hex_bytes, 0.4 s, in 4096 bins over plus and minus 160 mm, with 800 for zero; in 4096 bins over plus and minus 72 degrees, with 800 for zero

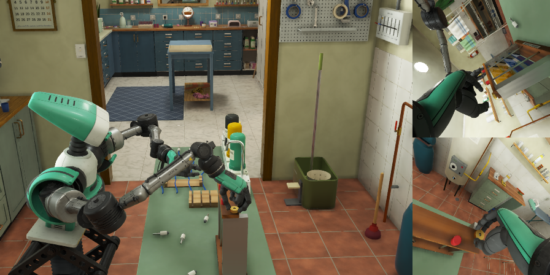R 84 706 1195, 0 100 0, 99 0 -13, 18, tips 15 28 124, 24 60 125, 6 64 125, -10 42 56, -22 41 51. L -39 712 1463, 97 9 -22, 22 1 98, 15, tips 14 -26 124, 15 -69 125, 6 -43 74, -10 -40 66, -21 -39 60. Base. Camera 984, 0 37 93, 100 1 0

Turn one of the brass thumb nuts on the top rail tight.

7FD7FF7F57FC7F794BF6F800800800800800800800800800800800800800800800800800800800800800D7E800800800800800800800800800800800800800800800800800800
